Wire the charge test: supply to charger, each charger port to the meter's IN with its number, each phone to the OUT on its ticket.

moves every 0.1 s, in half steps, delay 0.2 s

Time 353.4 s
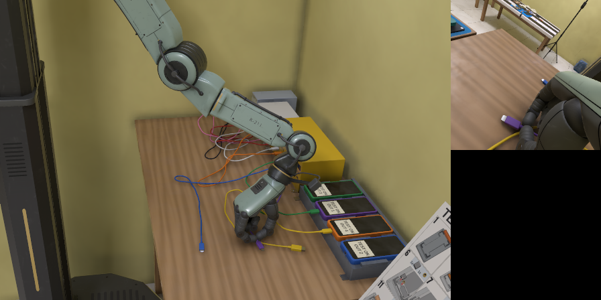C530 R527709501506599490406502465000t522547629i525564631m508552587r487548577e478612541

R500466500t501507496i501493496m500500498r500500499
R500476500
R500488500t502509496i502492495r500500498
hold
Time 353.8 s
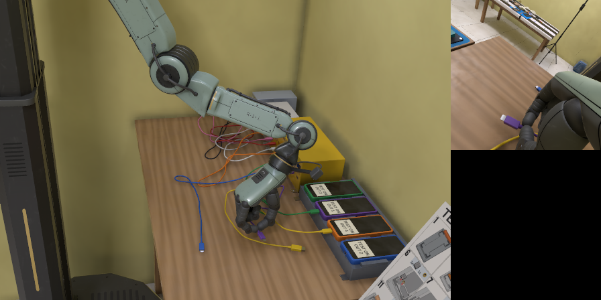C530 R527701501506599490406502465000t522547629i525564631m508552584r487549575e473615542

hold
Rt501510494i501490494m500500498
R502494504500498500500
R502482508499490498500t501511494i502489494r500501499
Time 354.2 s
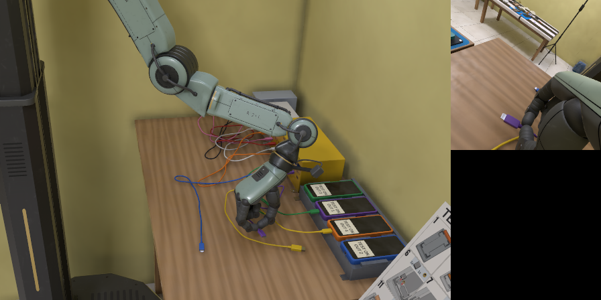C530 R527700501506599490406502465000t522547629i526564631m508552583r487549573e473615542

R503476519496480497500t502512493
R503480532496468497500t502513493i503488493m500501499
R504486543495458496500
R506492551495448494500t502514492i503487492m500500499r500500499
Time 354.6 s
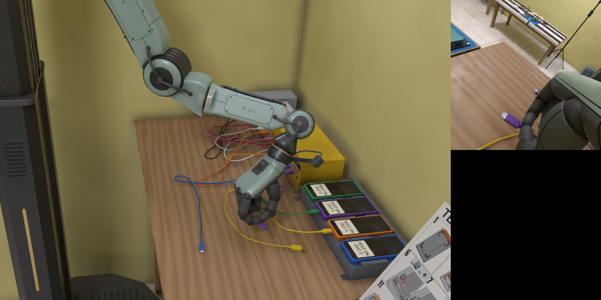C530 R528696505509599490413503451000t522547629i525563631m508553581r487550572e466619546

R508496554494444492500
R508498554495442491500t502515491i503486491m500500499r500500498
R507500553497442490500
R508500554497442490500t502516490i503485490m500500498
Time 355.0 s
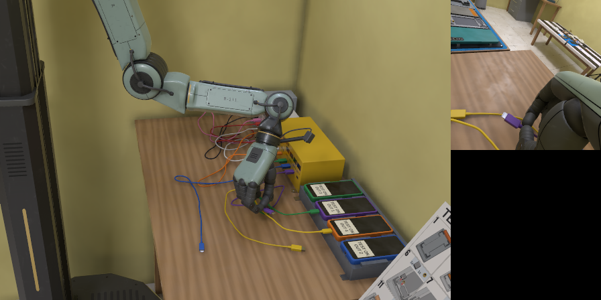C530 R530695515517598491436504423000t522548629i525563631m508553580r487550571e454624552

R510502553499442489500
R510502553501444488500t502518489i503484489r500501499
R512504553502444490500
R515506551502444490500t503519489i503483489m500501499
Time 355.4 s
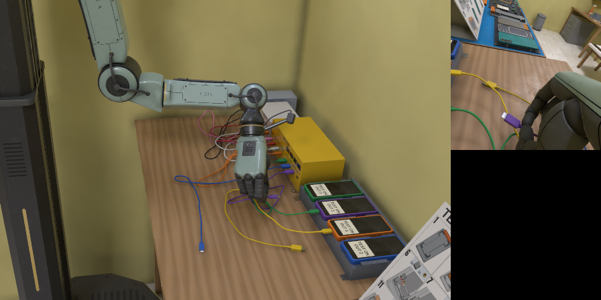C530 R533695529527596500481505402000t522548629i526563631m508553578r487551570e434628555

R528514540503452492500
R548524518503470494500t503520488i504482488m500501499r500500499
R561528504503484496500t503520487i504481487m500500499
R559526501t504521486
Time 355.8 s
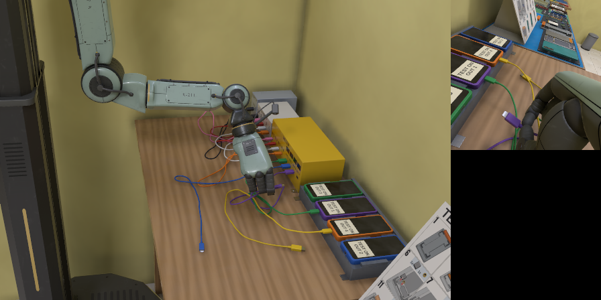C530 R538697538530595510515506401000t522548630i525563631m508554578r487551569e427628555

R548522502
R535514502
R520506503
R508502503
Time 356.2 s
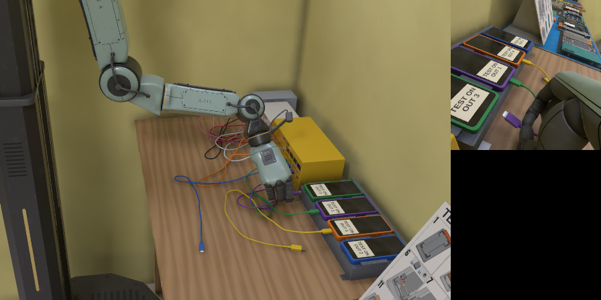C530 R550702538530595512519507402000t522548630i525563631m508554577r487551568e438627556

hold
Ri505480486m500500499r500501499
hold
R500498500502498504500
R503496501505496513500
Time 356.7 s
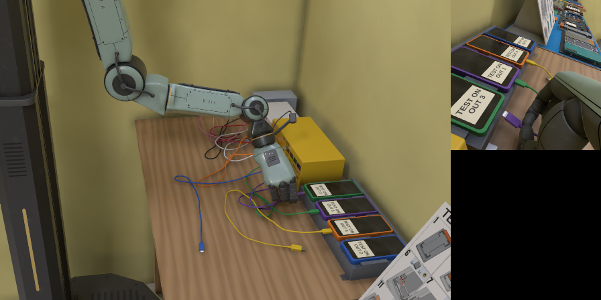C530 R552703539530595512519507402000t522548630i525563631m508554576r487552568e441627556

R506494499505494522500
R506496499504492525500
R504496500506492524500
R503494501506492524500
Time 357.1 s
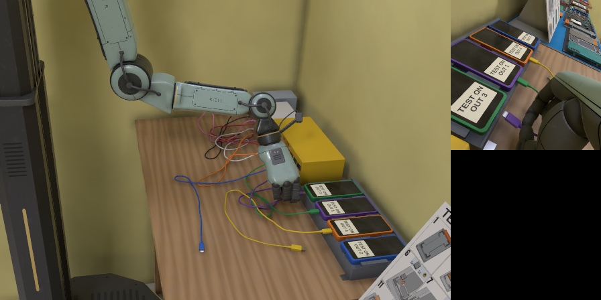C530 R552702539516597517522513403000t522548630i525563631m508554576r487552568e448626555

R504492500504494520500
R502496499501496511500
hold
hold
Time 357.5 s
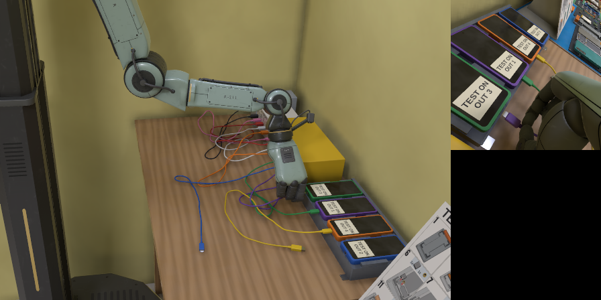C530 R552701539502598520524519405000t522548630i525563631m508554576r487552568e454624555

hold
R502500499509500504500
R502500499517500507500
R501500497517500507500
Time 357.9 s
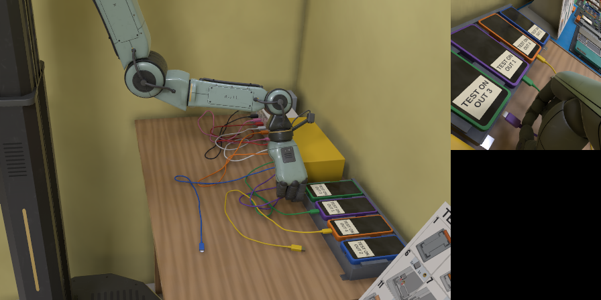C530 R552701539501598521524520405000t522548630i525563631m508554576r487552568e454624555

R500500496514498506500
R502498499
R503498501503500501500
R504500503
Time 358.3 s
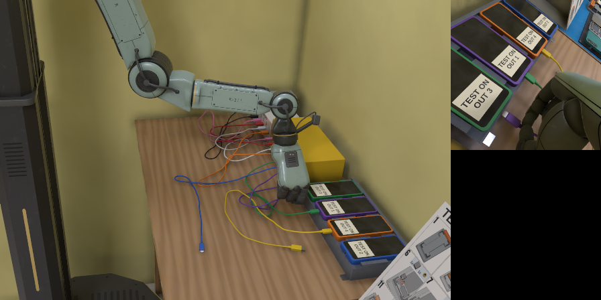C530 R552701539497595532524532408000t522548630i525563631m508554576r487552568e457623553

R505500502
R508500503
R510500502
hold
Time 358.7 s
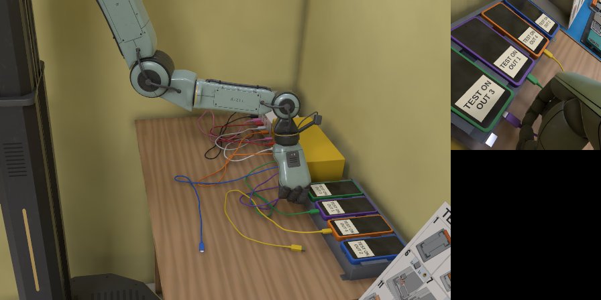C530 R553701539496594533523533408000t522548630i525563631m508554576r487552568e459622553

hold
R508494503491496505500
R513490502485490510500
R515490503490492507500
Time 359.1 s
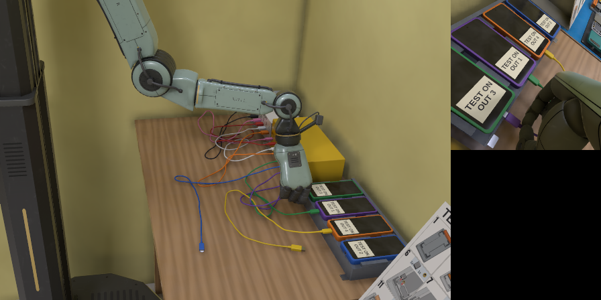C530 R554701539496595532523532408000t522548630i525563631m508554576r487552568e460622553

R518494504
R521494505
R523494506
R526494507
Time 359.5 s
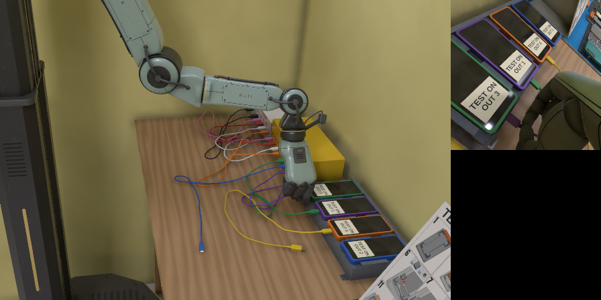C530 R555700539489596526526528407000t522548630i525563631m508554576r487552568e465620554

R529494507
R529492507
R524492508
R511496503
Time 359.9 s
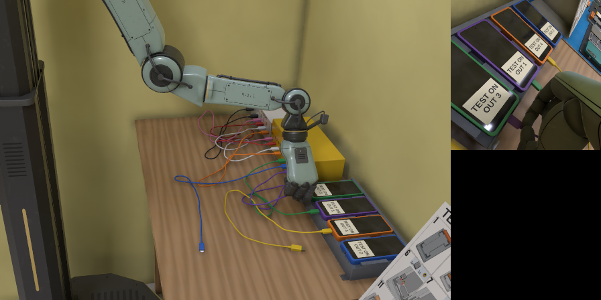C530 R556700539489596526525528407000t520548630i525563632m508554576r487552568e466619554

R498498501
R498500501
R498500501
hold
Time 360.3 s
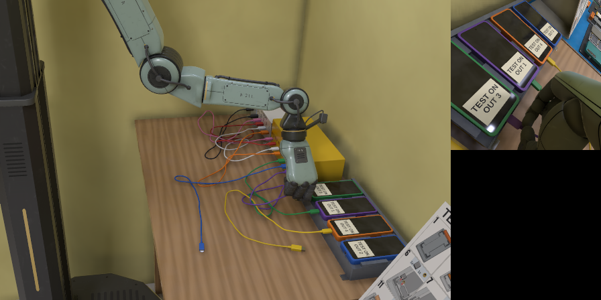C530 R555700540491596526526528408000t520548630i525563632m508554576r487552568e464620554

hold
hold
Rt505516489i503486489m500500502r500499502
Rt503504495i501498495m500499507r500498506
Rt502494498i499508499m499499513r500496509
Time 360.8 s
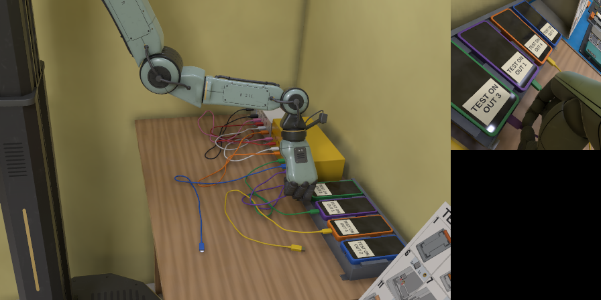C530 R555700540490596526526528408000t520548630i525563632m508554576r487552568e464620554

Rt502491500i498509500r500499507
Rt501490501i498509501r500499506
Rt500496501i499504501m500500502
Ri500501500
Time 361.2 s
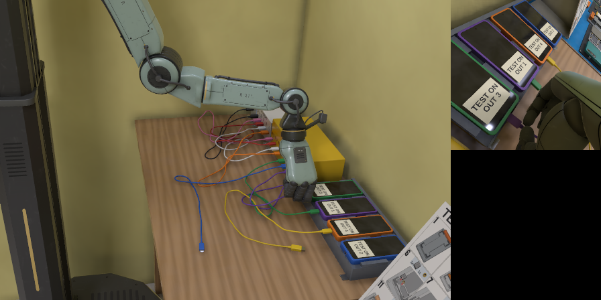C530 R555700540490596526526528408000t522544628i524570630m508552588r487549576e464620554

Rt500501500i500499500r500500501
hold
R497498499
R495486494501502497500
R491470487501502493500
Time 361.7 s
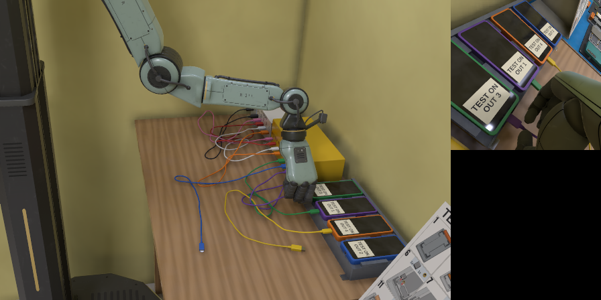C530 R555700540490596526526528408004t522540629i524573631m508552590r487549580e464620554

R481460472501508488500
R467462454499516485500
R470480430491524487500
R478502410485534492500
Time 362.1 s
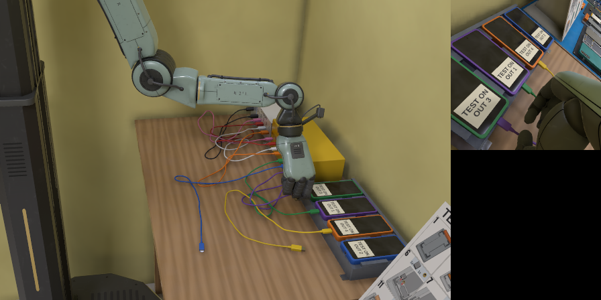C530 R553694536496596527525527407004t522540629i524573631m508552590r487549580e458623553

R484512405482538496500
R485514406480538497500t500501500i500499500
R486514413481534499500t500501499
R486516426482530500500t501505498i501495498m500500498r500500498
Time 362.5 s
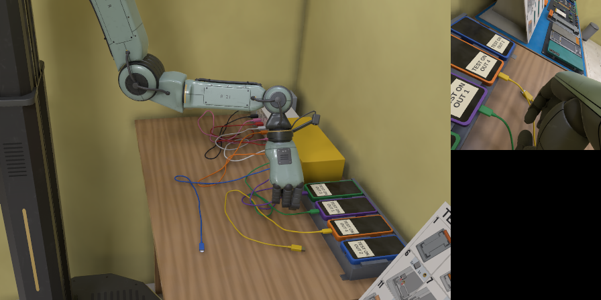C530 R548693515509598515500515401004t522540629i524573631m508552590r487549580e453624550

R489526445487524500500t500499500i500499500m500501500r500499500
R493536461491516500500t501503499i501496498m500500499r500500499
R498534479494508501500t500499501i500501501m500500501r500500501
R500526491496504500500
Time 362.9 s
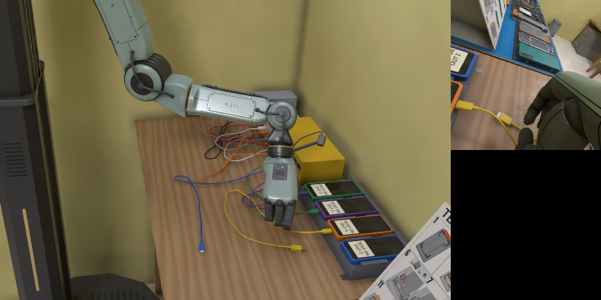C530 R545698500511599502480505402000t522542628i524570630m508553589r487548579e459622547

R499514498
hold
hold
hold
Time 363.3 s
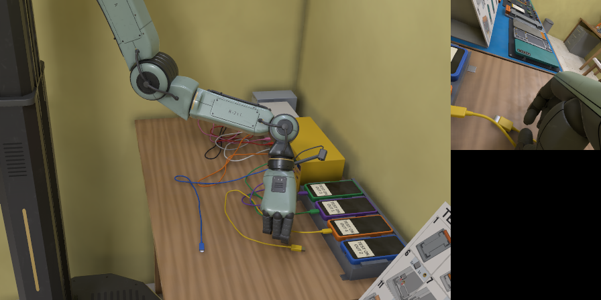C530 R545703498511599500477502403001t522542628i524571631m508552589r487548580e460621547

R504512495500496500500
R508522489500492500500
R508528489500492500500
R505528493
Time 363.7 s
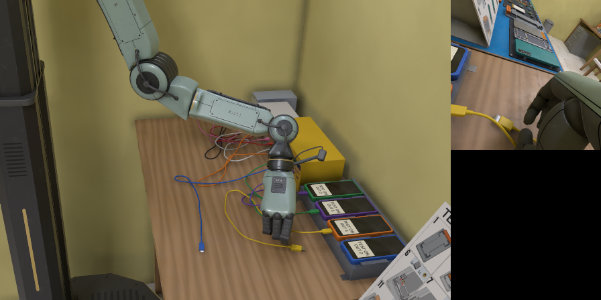C530 R545704497511599500479502402001t522542628i524571631m508552589r487548580e461621546

R502522495500498500500
R501516497
R500508500
hold
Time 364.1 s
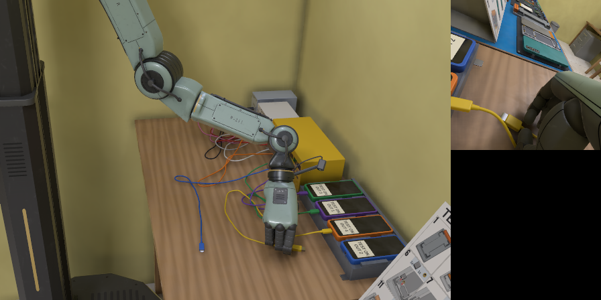C530 R546710496511599500483502402001t522542628i524571631m508552589r487548580e464620545

Rt500502500i500499500
Rt500505500i500495500
hold
Rt500504500i501495500
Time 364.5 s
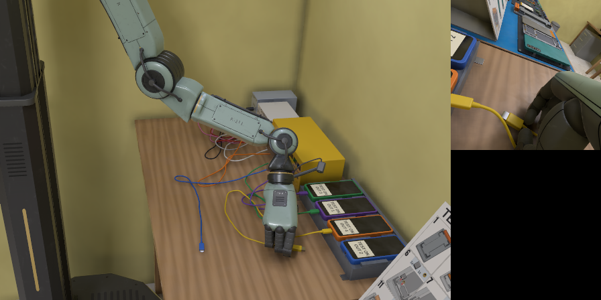C530 R546711496511599500483502402000t522544628i524569631m508552589r487548580e464620545

Rt500503500i501495500
Rt499500500i501495500
Rt500503498i500496498
Rt500504498i500496497m500500498r500500498
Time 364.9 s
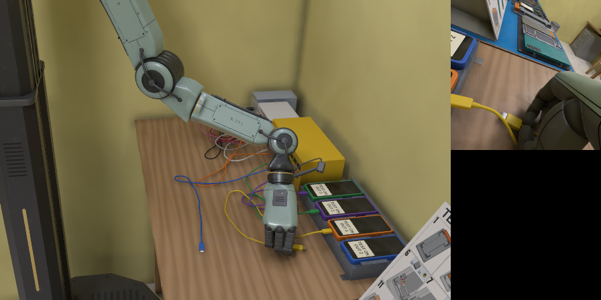C530 R546711495511599500483502402000t522547629i525565631m508552589r487548580e464620545

R500500500
R500490500m500500497r500500497
R500480500
R500468500
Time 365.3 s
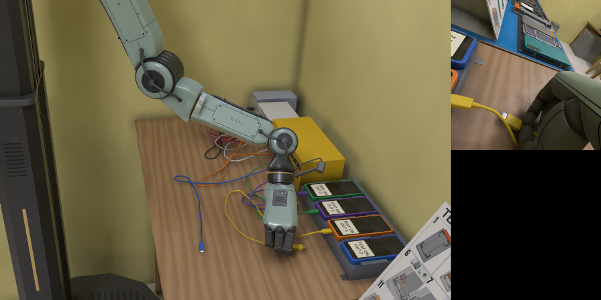C530 R546711496511599500483502402000t522547629i525564631m508552587r487548578e464620545

R500460500
R500466500
R500476500
R500488500
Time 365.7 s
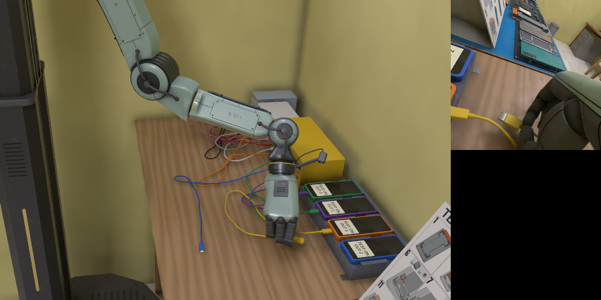C530 R546703496511599500483502402000t522547629i525564631m508552586r487548576e460621546

hold
hold
R499486512499498498500
R494474528501496497500
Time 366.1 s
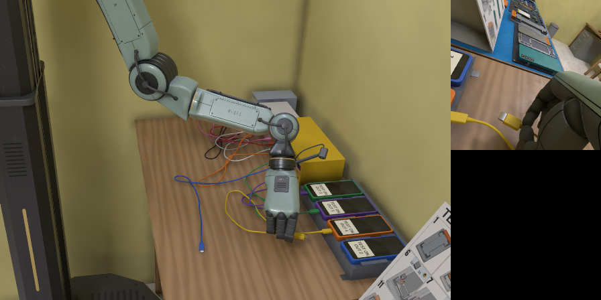C530 R546701496511599500483502402000t522547629i525564631m508552586r487548576e460621546

R488476554502492495500
R485482578503486492500
R481488598503484492500
R481492610504484491500
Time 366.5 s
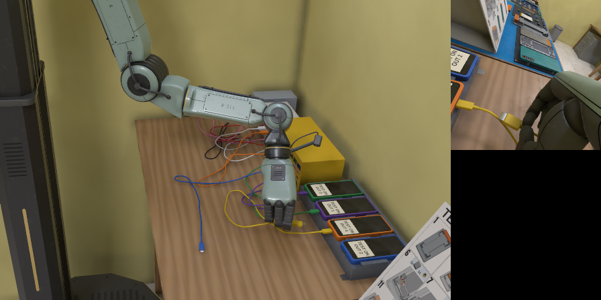C530 R544696507515599502489503401000t522547629i525564631m508552586r487548576e451625550

R479496615506482490500
R477500616506482490500
R477502616506482490500
R479502615506482490500t501505498i501495498m500500499r500501499
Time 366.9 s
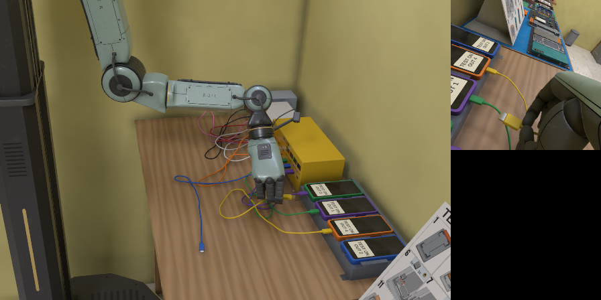C530 R541695529521598506501506400000t522547629i525564631m508552586r487548576e440627554

R481504614506482490500i501495497m500500498
R483510606509482491500t501506497i501494497
R500520565508484494500t501507496r500500499
R519528524506488495500i501493496m500500499
